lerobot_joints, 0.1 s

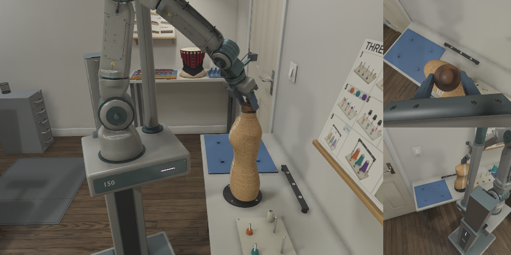R joints -81 4 -16 126 44 31 -74, 178 440 393, -13 52 -84, 97 24 0, 55. Torso joints 600. Base. Camera 966 -104 740, -84 35 -42, 39 92 -2
{"j1.pos": -81.2, "j2.pos": 4.2, "j3.pos": -16.3, "j4.pos": 126.4, "j5.pos": 44.5, "j6.pos": 30.7, "j7.pos": -74.2, "grip.pos": 50, "t1.pos": 600.4, "forward.pos": 0.0, "left.pos": 0.0, "turn_left.pos": 0.0}

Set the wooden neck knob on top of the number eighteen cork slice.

{"j1.pos": -80.9, "j2.pos": 4.7, "j3.pos": -16.1, "j4.pos": 126.8, "j5.pos": 45.7, "j6.pos": 30.1, "j7.pos": -75.6, "grip.pos": 42, "t1.pos": 600.4, "forward.pos": 0.1, "left.pos": 0.0, "turn_left.pos": 0.0}
